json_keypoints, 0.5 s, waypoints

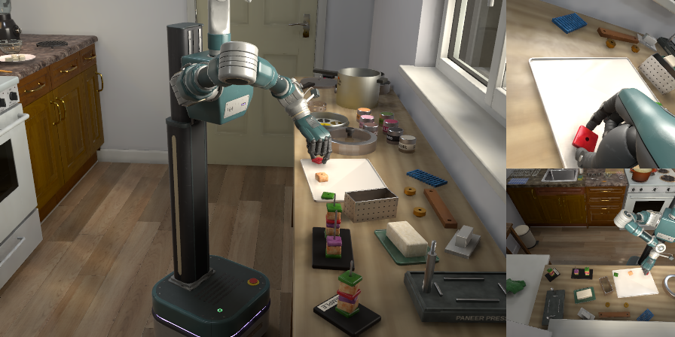R 438 -4 886, 2 11 -99, 98 -21 -1, 15, tips 15 26 124, 15 67 125, 7 44 65, -10 41 58, -21 40 53. Base. Camera 1142 -1424 1500, -51 77 -38, 83 56 1
{"arm": {"points": [436.0, -16.3, 1005.4, 420.9, 0.1, 886.3, 455.1, -7.3, 886.0], "thumb": [15.2, 25.6, 123.9], "index": [15.2, 67.2, 125.2], "middle": [6.5, 44.1, 65.1], "ring": [-9.7, 40.7, 57.8], "little": [-21.3, 40.0, 52.6]}, "base": [0.0, 0.0, 0.000]}

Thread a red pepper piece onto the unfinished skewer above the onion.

{"arm": {"points": [447.7, -36.6, 1087.3, 439.8, -22.0, 967.9, 460.6, -26.7, 967.9], "thumb": [16.0, 34.8, 121.9], "index": [16.7, 58.8, 122.6], "middle": [6.6, 45.2, 62.5], "ring": [-10.7, 41.9, 56.0], "little": [-21.3, 40.9, 51.3]}, "base": [0.0, 0.5, 0.000]}
